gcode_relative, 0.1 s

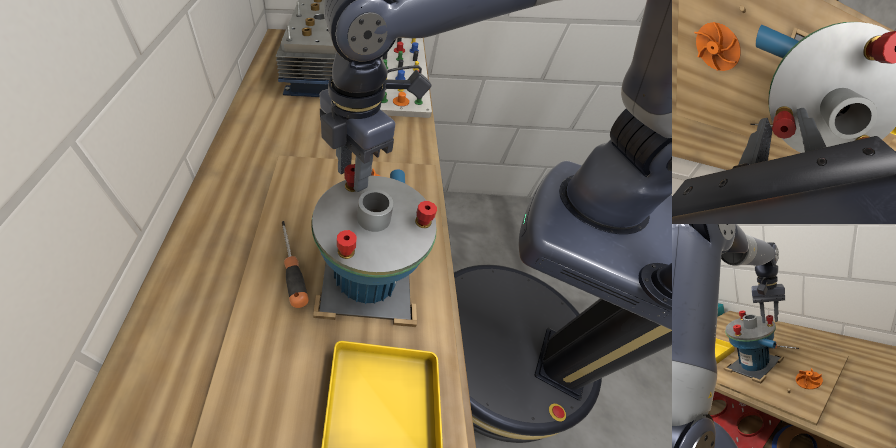R 454 343 217, 0 0 -100, -90 43 0, 35. Base. Camera 262 693 596, 33 -52 -78, -85 -53 0

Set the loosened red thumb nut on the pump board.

G91 G1 X0.0 Y0.0 Z0.0 A-0.1 B0.1 C-12.9 S35.1
